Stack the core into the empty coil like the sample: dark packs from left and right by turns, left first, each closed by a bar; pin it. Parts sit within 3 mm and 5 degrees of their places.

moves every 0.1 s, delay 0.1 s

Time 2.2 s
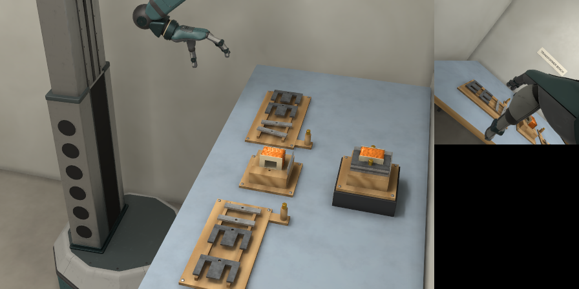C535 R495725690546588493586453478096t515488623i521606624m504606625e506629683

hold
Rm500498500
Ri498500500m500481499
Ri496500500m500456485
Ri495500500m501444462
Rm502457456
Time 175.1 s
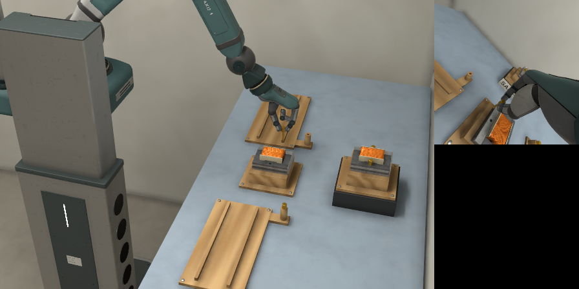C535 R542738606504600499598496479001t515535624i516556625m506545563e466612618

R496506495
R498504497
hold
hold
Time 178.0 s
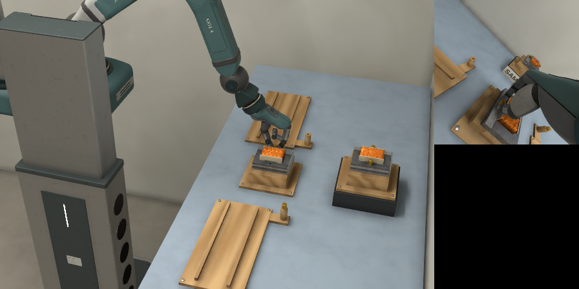C535 R539750605501600501597499476001t516535624i516556625m506545563e472618616

hold
Rt501506498i501494498
Rt500499500i500499500
Rt500498500i500502500
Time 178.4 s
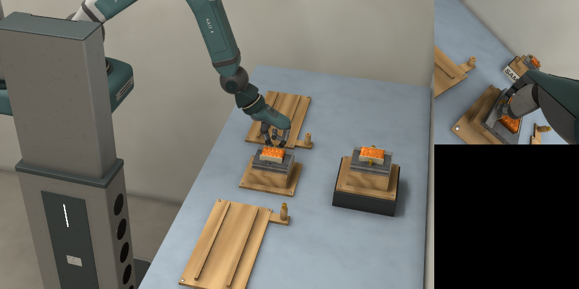C535 R539750605501600501597499476001t516535624i516556625m506545563e472618616

Rt500496500i500504500
Ri500504500
Rt500497500
hold
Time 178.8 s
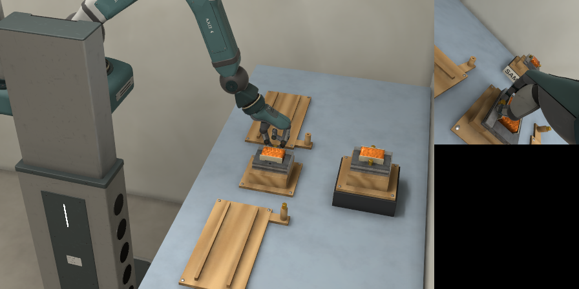C535 R539750605501600501597499476006t516531624i516560625m506545563e472618616

Ri499501500
R500493501t499498500
R500482502500499500500
R499472498500500499500t499500500i500502500m500500501
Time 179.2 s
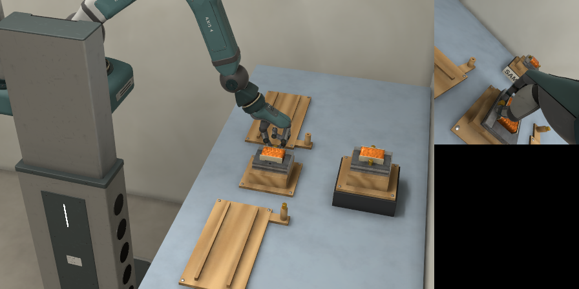C535 R539747605501600501597499476009t515529624i516561625m506545563e470616616

R498467488499502497500m500499505
R498474471498506495500t500500501i500504500m500499504
R500488451498510492500m500499507
R503501438497512492500t500499500
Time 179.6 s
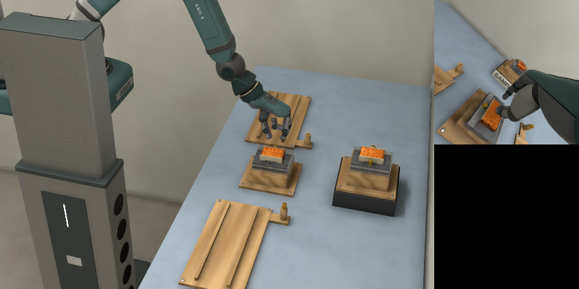C535 R538736594509600499595491469010t515529624i516565625m507544567e464610613

R503507434497512493500t500499500
R503512434498512497500m500501503
R503516434500511502500m500500502
R503519439502509506500m500500502
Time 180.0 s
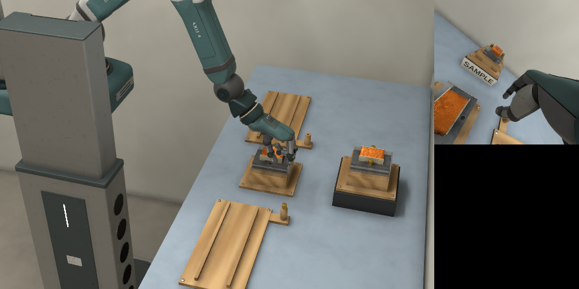C535 R540740571513599495588486455012t515528624i516566625m507544572e465615604

R502519450503507508500m500500502
R501515464503505507500
R500509477502503504500
R499504487501502502500
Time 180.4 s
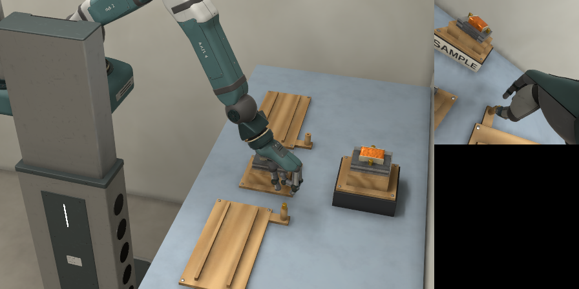C535 R540747553503600498585497447012t515528624i516566625m507544574e468623594

R499502493
hold
R500501499500500500500
hold
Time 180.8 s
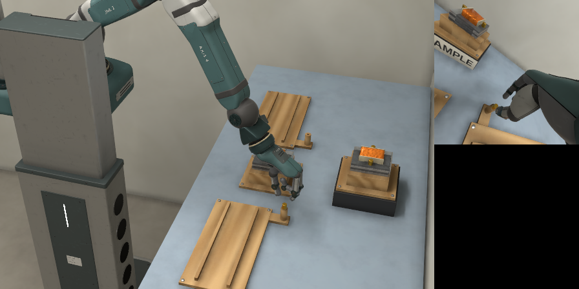C535 R540748550501600499584498445012t515528624i516566625m507544574e469625592

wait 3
R500509500
R500517500
R500520500
R500516500
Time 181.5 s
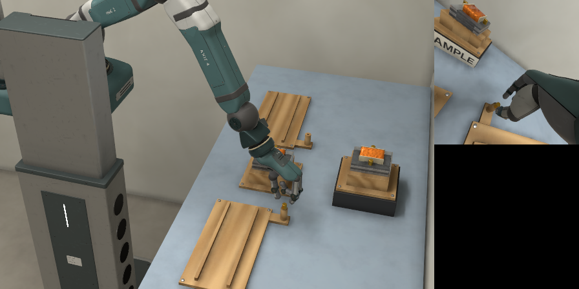C535 R540752550501600499584498445012t515528624i516566625m507544574e471629591

R499509500
hold
R500500500500500500500
Rt500505500i500496500
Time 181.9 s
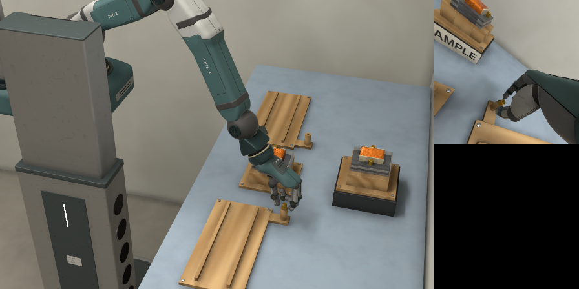C535 R540756550501600499584498445012t515528624i516566625m507544574e472631590

hold
Rt500505500i500496500
Rt500505500i500496500
Rt500505500i500496500
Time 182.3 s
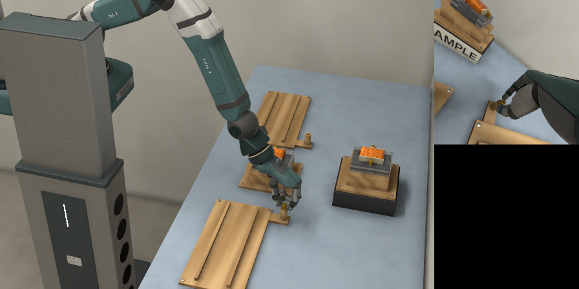C535 R540756550501600499584498445005t515533624i516562625m507544574e472631590

Ri500496500
Ri500495500
Rt501504499i501496499
Rt501509497i502491497m500500497
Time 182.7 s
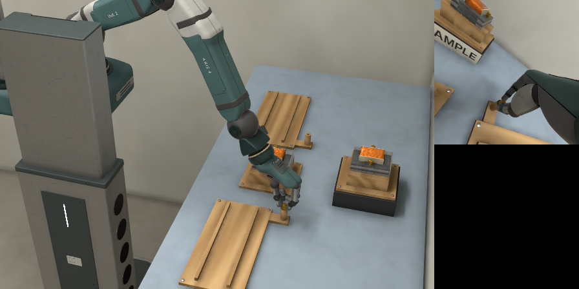C535 R540756550501600499584498445001t515535625i516559626m507544574e472630590

Rt501514495i502488495
Rm500500497
Rt501514495i502487495m500500497
Rm500500497
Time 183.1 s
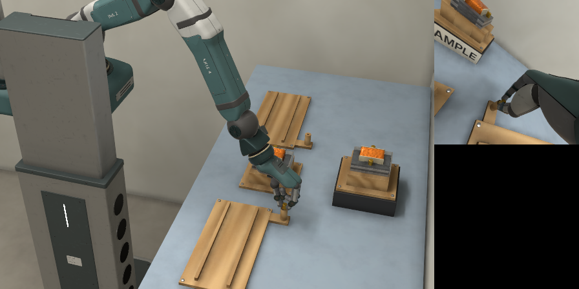C535 R540756550501600499584498445000t515537624i516558625m507544571e472631590

Rm500500497
hold
R500498500m500500497
R500489500
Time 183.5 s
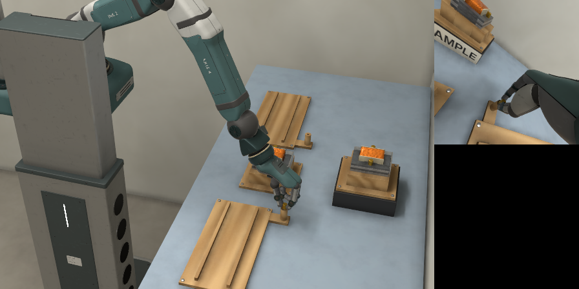C535 R540756550501600499584498445000t515537624i516558625m507544568e472631590

R500480500
R499474501m500500497
R499472503
R499467512500498500500
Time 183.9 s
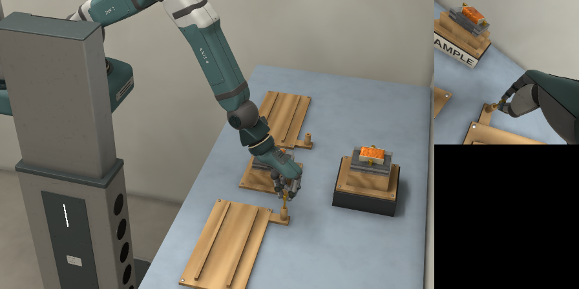C535 R540747550502600499584498445000t515537624i516558625m507544565e469626592

R497465524500496500500
R495474540500494500500
R494489551500492500500
R495497557500490499500
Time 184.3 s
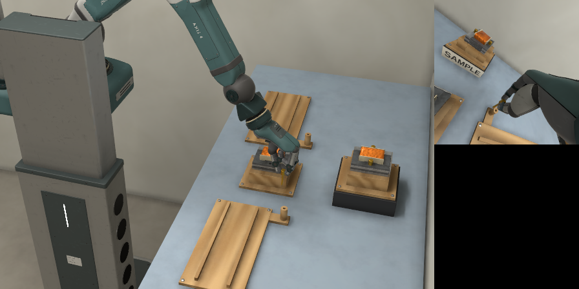C535 R538736562502600499587498451000t515537624i516558625m507544563e463615599

R495499556500490499500
R494503549500492499500
R495508540501493500500
R497510526
